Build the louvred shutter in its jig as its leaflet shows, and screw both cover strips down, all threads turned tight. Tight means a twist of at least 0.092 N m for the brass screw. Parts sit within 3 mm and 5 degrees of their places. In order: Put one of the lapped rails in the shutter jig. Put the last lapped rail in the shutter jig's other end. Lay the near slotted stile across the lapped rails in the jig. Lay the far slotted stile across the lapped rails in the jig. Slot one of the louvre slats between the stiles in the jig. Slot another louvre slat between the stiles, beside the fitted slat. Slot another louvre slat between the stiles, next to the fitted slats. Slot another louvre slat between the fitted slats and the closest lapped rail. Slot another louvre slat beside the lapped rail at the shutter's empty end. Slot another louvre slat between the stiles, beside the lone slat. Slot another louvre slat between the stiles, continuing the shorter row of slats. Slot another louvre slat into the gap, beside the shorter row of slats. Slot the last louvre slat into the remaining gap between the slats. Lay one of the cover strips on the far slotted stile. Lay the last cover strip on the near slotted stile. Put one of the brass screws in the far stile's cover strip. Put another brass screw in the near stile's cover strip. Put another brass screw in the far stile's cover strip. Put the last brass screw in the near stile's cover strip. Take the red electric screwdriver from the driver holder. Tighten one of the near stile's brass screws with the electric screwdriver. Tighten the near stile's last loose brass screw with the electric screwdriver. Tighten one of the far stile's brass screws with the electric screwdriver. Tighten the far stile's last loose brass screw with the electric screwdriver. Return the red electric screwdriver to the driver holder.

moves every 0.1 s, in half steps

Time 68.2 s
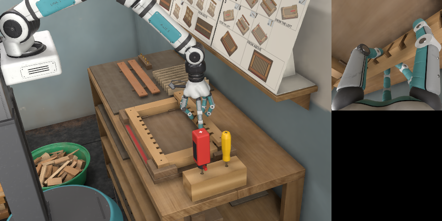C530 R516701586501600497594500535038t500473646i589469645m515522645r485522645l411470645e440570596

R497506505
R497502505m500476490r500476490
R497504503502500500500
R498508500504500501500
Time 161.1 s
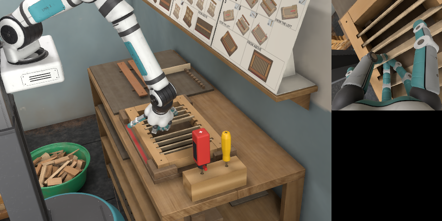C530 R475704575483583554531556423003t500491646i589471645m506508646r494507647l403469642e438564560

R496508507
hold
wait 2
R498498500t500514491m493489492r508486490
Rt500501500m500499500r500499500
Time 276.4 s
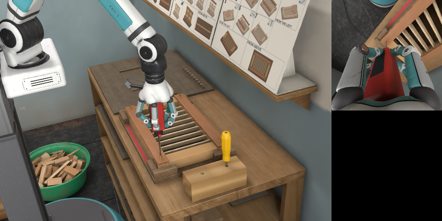C530 R481667522498600500598501518039t500471645i525493646m514523645r485522645l474492645e417533554

R497516503
R496516501
R494516501
R494516501
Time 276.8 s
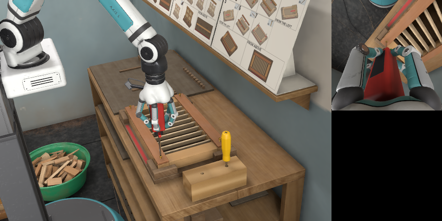C530 R481667522498600500599502517039t500471645i525493646m514523644r486522645l474492645e417534554

hold
R496516501
R496516501502502500500
R497516503
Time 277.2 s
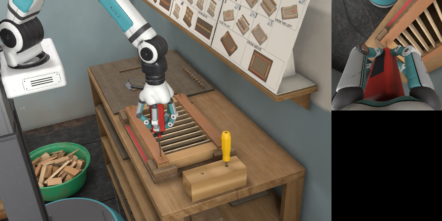C530 R481668522498600501599502517039t500471645i525493646m514523645r486522645l474492645e418534554

R495516503
hold
R496516501
R496516501
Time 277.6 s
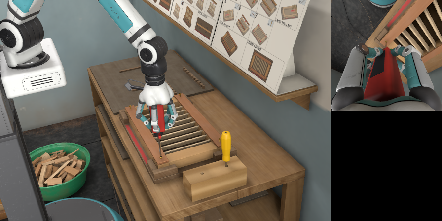C530 R481668522498600501599502516039t500471645i525493646m514523644r486522645l474492645e418534554

hold
R497516503
R497516503
hold
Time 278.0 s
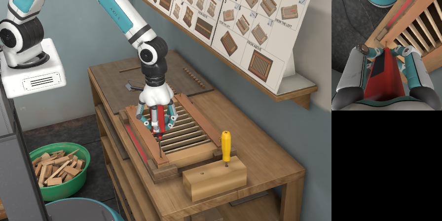C530 R481669522498600501599502516039t500471645i525493646m514523645r486522645l474492645e418534554

R496516501
R497518503500502500500m479471476r519466474l536508475
hold
hold
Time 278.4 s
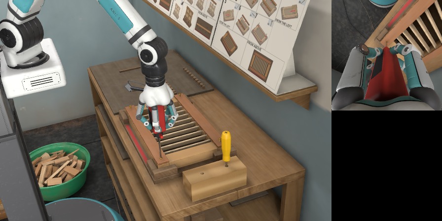C530 R481669521498600501598502518039t500471645i526489646m520519644r493525644l476497644e418534554

R500498500500500500500
hold
Rt500529483i461515472r515466475l534506476
hold
hold
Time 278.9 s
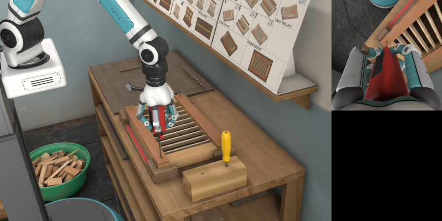C530 R481669522498600501598502519039t500471645i527489646m520519645r492525645l476496644e418534554

R500496500500494498500
R500494500500484498500
R500494500500478498500
R498492500500478498500m477472476l534509476
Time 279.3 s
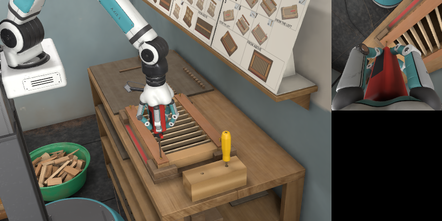C530 R481669522498600501596502529039t500471646i527490646m518520645r490524645l476495645e418534554

R498490500500480498500
R498492500498482499500i461512472m478471476r518468474l534510475
R499496502498482500500
R497496503500480500500
